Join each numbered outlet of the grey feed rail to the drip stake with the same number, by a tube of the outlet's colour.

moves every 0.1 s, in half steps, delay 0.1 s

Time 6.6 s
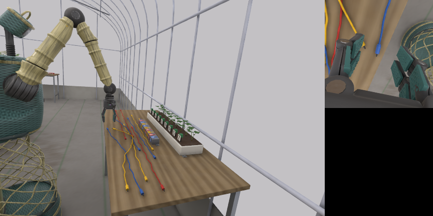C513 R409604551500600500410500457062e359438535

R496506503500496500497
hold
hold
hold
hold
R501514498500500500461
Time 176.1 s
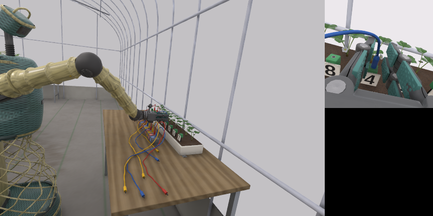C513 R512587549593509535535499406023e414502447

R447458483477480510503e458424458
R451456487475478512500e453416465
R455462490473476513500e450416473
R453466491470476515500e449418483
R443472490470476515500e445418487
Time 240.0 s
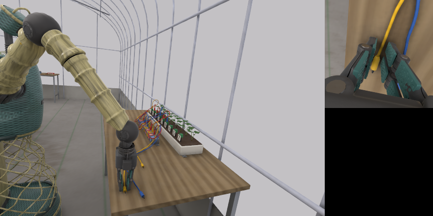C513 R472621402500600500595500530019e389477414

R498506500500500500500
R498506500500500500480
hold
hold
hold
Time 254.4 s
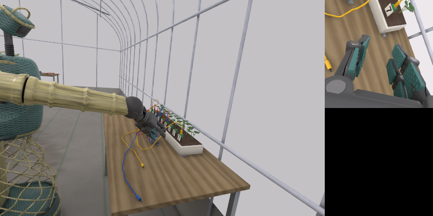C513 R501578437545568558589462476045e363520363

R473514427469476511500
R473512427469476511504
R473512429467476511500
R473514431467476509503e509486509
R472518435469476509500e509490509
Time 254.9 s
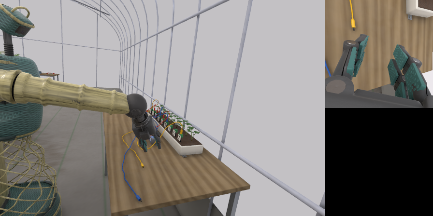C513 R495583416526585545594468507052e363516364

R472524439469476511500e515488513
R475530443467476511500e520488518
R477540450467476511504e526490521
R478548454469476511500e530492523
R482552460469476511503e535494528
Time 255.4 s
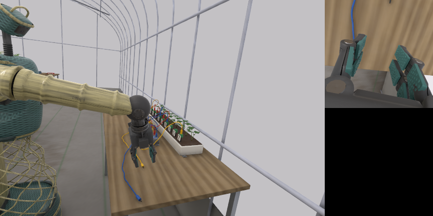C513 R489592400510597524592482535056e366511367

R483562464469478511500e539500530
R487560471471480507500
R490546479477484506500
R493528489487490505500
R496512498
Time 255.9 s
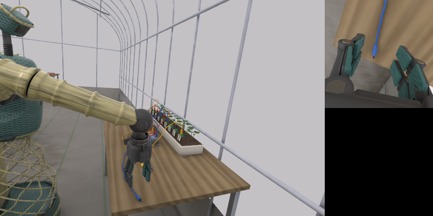C513 R486606391500600502585499553059e372508373

R498502500498500500500
hold
hold
R498502502
R498504502
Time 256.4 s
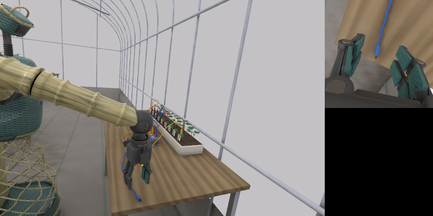C513 R486606391500600500584500554059e372508373

R496504502
R496504502
hold
hold
hold
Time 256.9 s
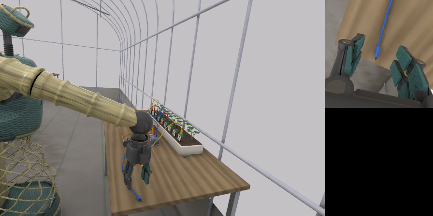C513 R486607391500600500584500554059e372508373

R500524502500494500461
R500548502500490500500
R500562502500490500500e520538502
R500560500500490500500e520536504
R498546500e516530504
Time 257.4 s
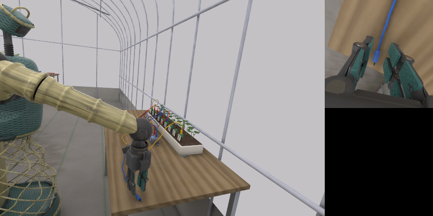C513 R486616391500600500581500559020e376513374

R498526502
R498510502
hold
R498508500500500500500
R498508500500500500480
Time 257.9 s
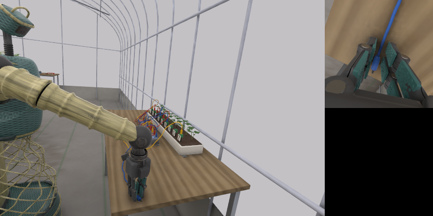C513 R486621391500600500580500560020e376514375

hold
R498508500
hold
hold
hold
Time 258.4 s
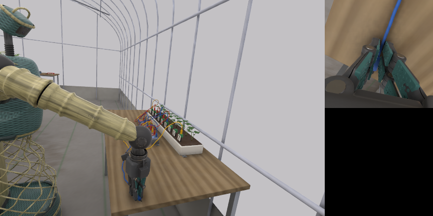C513 R486621391500600500580500561010e377514375

R500486504504502500500
R501460514510506499500
R503426528520512496500e472502475
R506406543531516495500e463508468
R505402551535518493500e461514466
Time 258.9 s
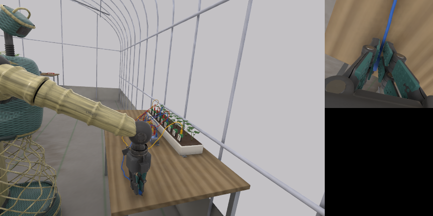C513 R487611395502599511583492555009e371515370

R505406557535518493500e469516471
R502414564535520495500e472518475
R499420574535520495500e478522478
R496434586535520495500e478530478
R494442598535520495500e486530483
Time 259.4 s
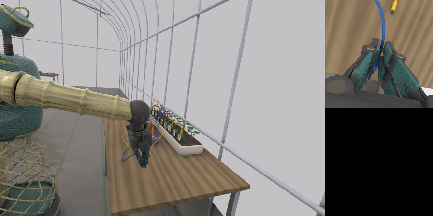C513 R489589410512591540590474534009e363518363

R493454608535522495500e489532485
R493462616533522495500e489536485
R488472619533522495500e495540487
R488478619533522495500e497538490
R491482618533524495500e499536492
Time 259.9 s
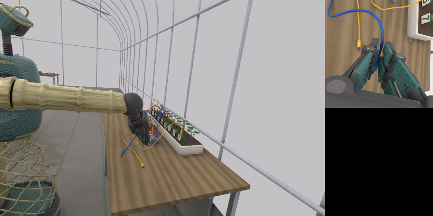C513 R487579438525575561593464505009e360523360

R491484616532524497500e497532492
R493488614532526497500
R493488612533526495500
R495488612531526495500
R495488610529526495500
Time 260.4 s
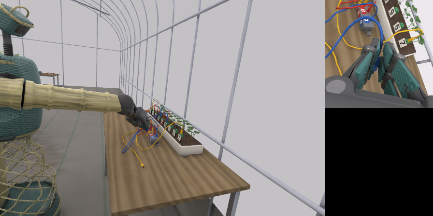C513 R485574469543554573590464474009e363519363

R501490611529526495500
R509492609529526495500
R518496602529528495500
R525498595529528495500e564464569
R536502582529530493500
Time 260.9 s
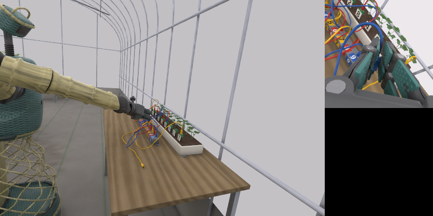C513 R487570499562534571578471445010e377505378

R545506573529530493500
R555508576527530493500
R563508580527530493500
R569514577527530491500e585512615
R576524568525530490500
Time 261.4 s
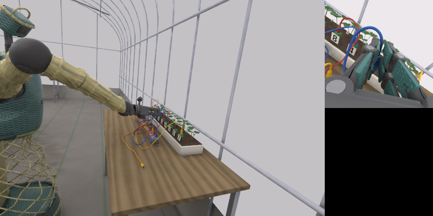C513 R501571519581513557559484421010e397502405

R583536558525530490500
R582544548525530490500
R565540534519526490500
R544530520513518493500
R521516510506510497500
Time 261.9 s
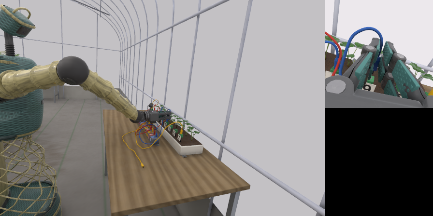C513 R521579532593496537537498407010e413514429

hold
hold
hold
hold
hold
R502498500
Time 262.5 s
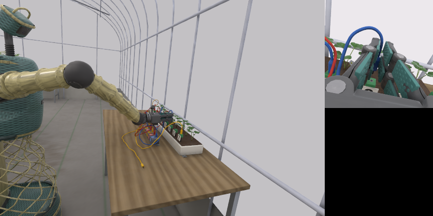C513 R522581533594495534534500406010e414515430

hold
hold
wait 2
R498508498
R498518496502500500500
R498520498
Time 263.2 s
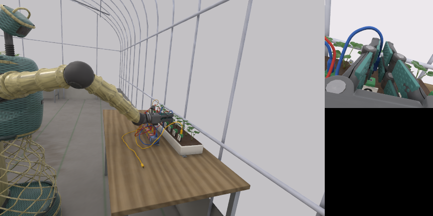C513 R522582532594495534534500406010e414516430

R500516500
R502510502500500500500
R504508502
R502514500500500500500
R502520500500500502500
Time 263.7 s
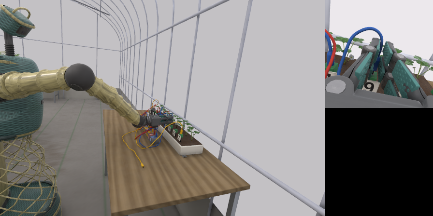C513 R523586532594496534534501406010e415518431

R500526500e503504508
R500534502498500504500
R502540502
R502544500497500506500
R502544500
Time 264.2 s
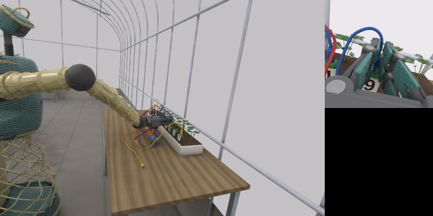C513 R523587532594495534534500406010e415519432

R502544500497500508500
hold
hold
hold
R500524500500500504500
R500512500500500500500
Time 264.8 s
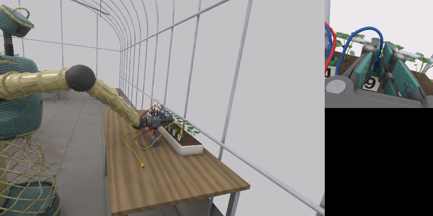C513 R523588532594496534535500406010e415519432

R498504500500500498500
R498496500
R498496500500500498500
hold
hold
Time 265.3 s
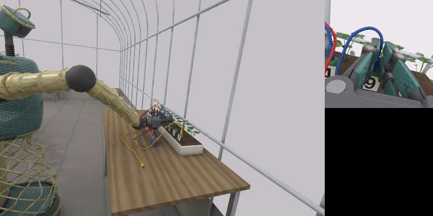C513 R523588532594495535535500406009e415519432

R498494502500502498514
hold
hold
R498502500500500498500
R496502500
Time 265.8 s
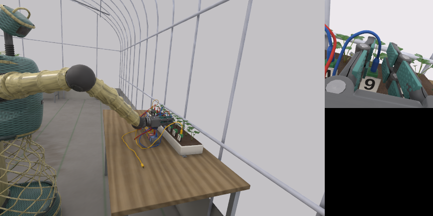C513 R523587532594495534534500406024e415519432

R481496492
R459486486500498500500
R445472483494490503500
R444460480485482509504
R448454481479478512500
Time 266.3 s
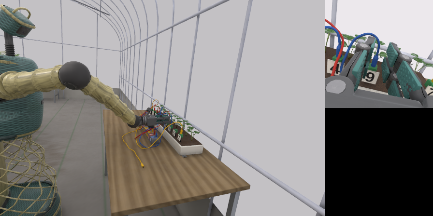C513 R513583528591499541540497409028e409513421

R452454481477474514503e448434437
R450460477477472514500e444438436
R447468469475472514500
R440474460475472514500
R438478456475472512504
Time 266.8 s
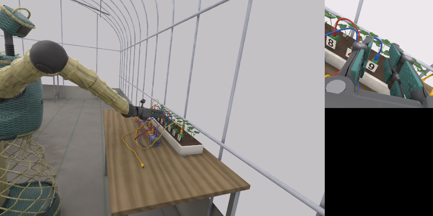C513 R498573521578520559562484423031e394498403

R440484452475472512500
R449490451473474511503
R457496448473474511500
R465500442473474511500
R474506435473474511500
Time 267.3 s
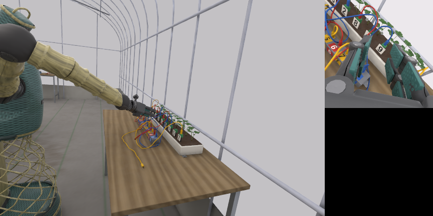C513 R486571507560542568580475445038e379492388

R483510432471474511505
R491514429471476511500e473510469
R497516425471476509500e480514474
R499520424469476509500e488510483
R501520424469478509504
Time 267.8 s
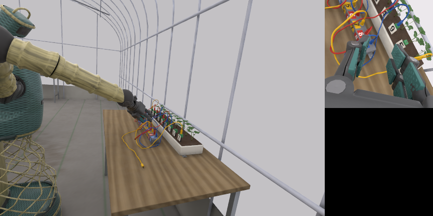C513 R483575488540563566591471472043e372495380

R501520424469478509500
R501518424467478509503
R501518424467480509500
R501520428467480509500e508478521
R501526432467482509500e514480525
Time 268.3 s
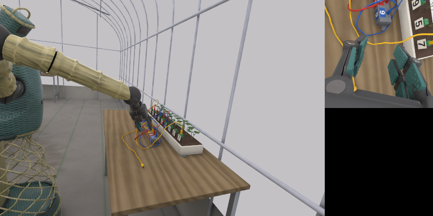C513 R484581468523583551596474498050e372492381

R502532436465482509505e519478532
R504538442465482509500
R503544448465482509500
R504550456465484511500
R504554462465484511504
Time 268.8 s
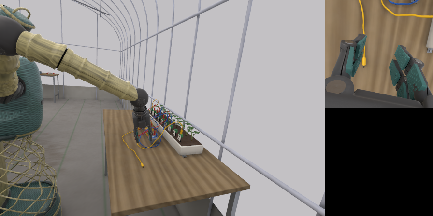C513 R484592453510596527597484521055e379487392

R505560468465484511500e548490567
R505564474467484509500e550496567
R504554482473488507500e543498558
R503536490482492504500e530500543
R501516494490496503500
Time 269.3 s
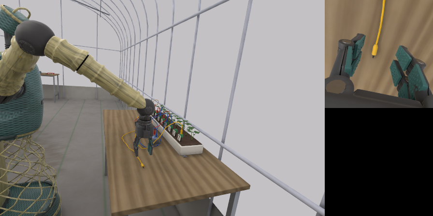C513 R486607446500600503594499535059e390486407

R498504498
hold
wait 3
R498498502
R498496502
hold
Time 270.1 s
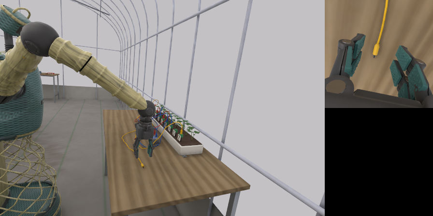C513 R486607446500600501594500535059e391486408

hold
hold
R496522504498498498461
R493544505498496498500
R495558506498494500500e518526504
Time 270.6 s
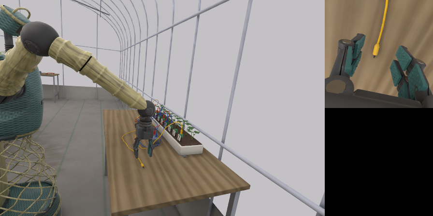C513 R485610446500600500593500536047e392487409

R498556504
R498542500500498500500
R498524500
hold
hold
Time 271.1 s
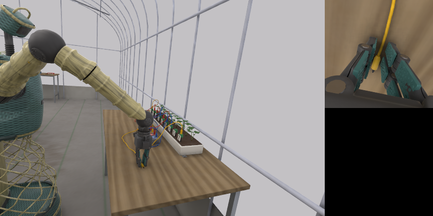C513 R485621447500600500592500539020e395491410

R498504502500500500480
hold
hold
hold
hold
hold
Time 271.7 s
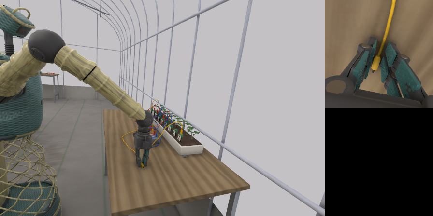C513 R485621447500600500592500539019e395491410

hold
hold
hold
hold
R500484504504502498500
R499464508509506495500
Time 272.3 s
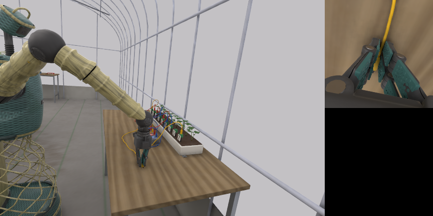C513 R484621447500600500592500538010e395491410

R497440512517514492500e462482456
R492426519525520490500e450486439
R494420522529522489500e442488432
R494422523529522487500e442492434
R495426526529522487500e446494440
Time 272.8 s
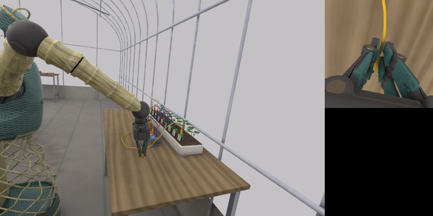C513 R484604451511598518596485522010e382486395

R495430528529522489500e451498447
R499434532529522489500e456502454
R502440536529522487500e462504460
R504446543527522487500e469504469
R505452549527522487500
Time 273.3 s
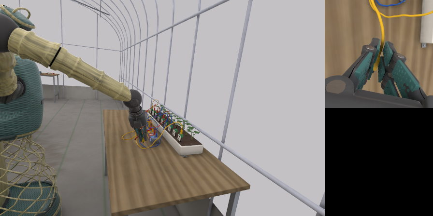C513 R483586460527588540596472496010e371486384

R508458557529522487500
R512462561529522487500
R513468568529522487500
R515474574529522487500
R519478578529522487500
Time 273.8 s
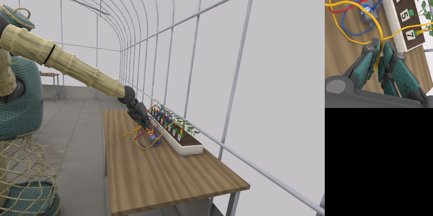C513 R486576476546571553588466468010e370483385

R522480581529522487500
R527482577529522487500
R531486571529522487500
R538490562527522487500e543492554
R543494554528522485500e547500557
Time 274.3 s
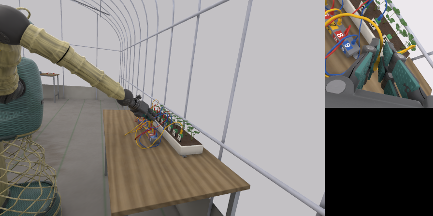C513 R494571495565550558575469442010e379478399

R550498547530522485500e550518547
R557502538529524487500e552534539
R563508532529524487500e557544538
R567512531529524487500e560554540
R570520529528522485500e562560544
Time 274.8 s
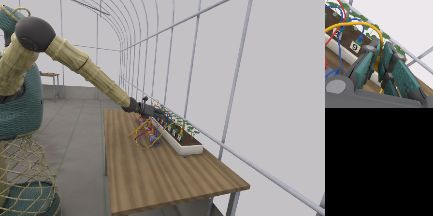C513 R508571506581527552558479421010e393487410

R570524527528522485500e561564550
R568530527529522487500
R564534524527522487500
R550530519521518488500
R533522515515514491500
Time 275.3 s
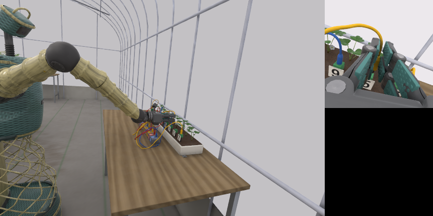C513 R526578513592505539539496408010e407504423

R515510508508508497500
hold
hold
hold
hold
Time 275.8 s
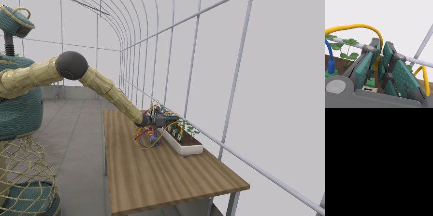C513 R530580514594500534534500406010e409506425

hold
R498510500
R498520500
R498522500
R500516500
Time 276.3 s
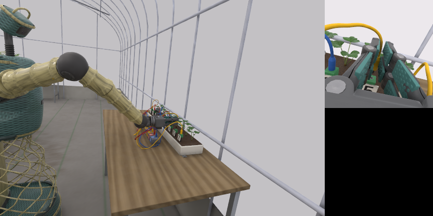C513 R530583514594501534534500406010e410508426

R500510502
R502508502500500502500
R502512502e503500508
R502518500500500502500e505502511
R502526502500500504500
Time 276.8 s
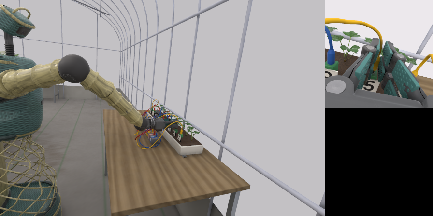C513 R530586513594501534534500406010e411509427

R502534502497500506500
R502538502
R502544502
R504540502499498508500
hold
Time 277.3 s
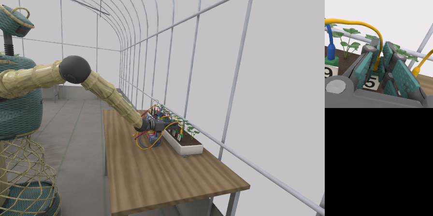C513 R530588513594501534534500406010e412511428

hold
R502524502497500506500
R500512502500500502500
R500502502500498500500
R500494502500498498500
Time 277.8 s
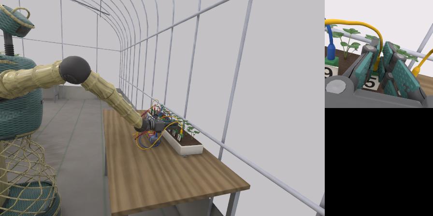C513 R530588513594500534534500406010e411511427

hold
R500492504
hold
hold
R500492502502500498514
hold
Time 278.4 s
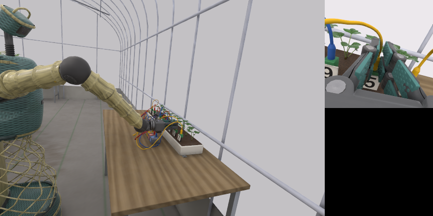C513 R530588513594500535535500406012e411511427

hold
hold
R488500497
R469494491
R447474483497500506503e471460463
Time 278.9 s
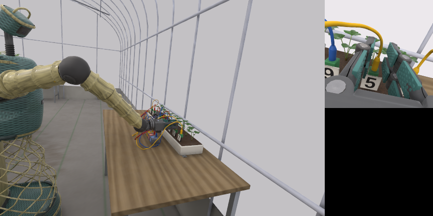C513 R527587513594500535535500406024e410510424

R434452475494500516500e453428451
R427438469492500523506e437424430
R423436460489500529500e425444404
R422446450489500531503e418464392
R423456442489500529500e418478396
